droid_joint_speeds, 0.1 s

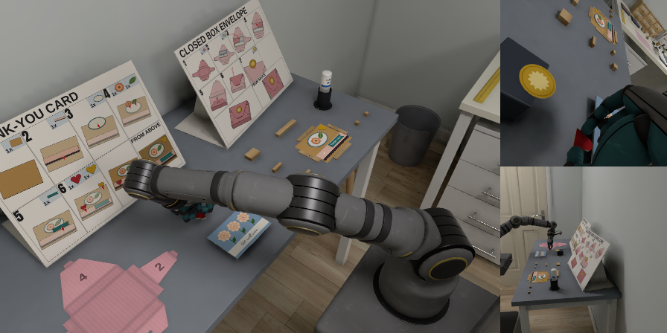R joints -45 58 -36 55 1 97 127, 511 147 37, 0 0 -100, -33 -94 -1, 9, tips 15 24 91, 15 54 91, 6 38 53. Torso joints 462. Base. Camera 46 544 765, 45 -57 -69, -78 -62 0

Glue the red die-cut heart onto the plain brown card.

[0.00, 0.00, 0.00, 0.00, 0.00, 0.00, 0.00, 1.00, 0.000, 0.000, 0.000, 0.000, 0.000, 0.000, 0.000, 0.000, 0.000, 0.000, 0.000, 0.000, 0.00]
